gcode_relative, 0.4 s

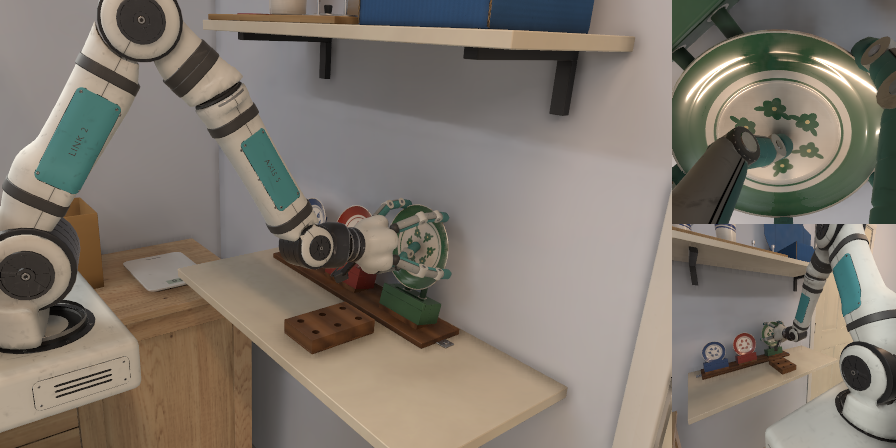R 685 -125 157, 98 -2 -18, 18 0 98, 92, tips 0 -3 143, 79 -27 146, 47 64 147, -48 65 147, -83 -29 145. Base. Camera -75 -838 534, 59 74 -32, 79 -61 4

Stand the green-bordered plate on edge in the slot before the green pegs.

G91 G1 X3.1 Y0.2 Z-0.8 A0.0 B-0.2 C0.1 S77.8
M100 (middle) 6.1 5.3 -2.3
M100 (ring) -6.2 6.2 -2.1
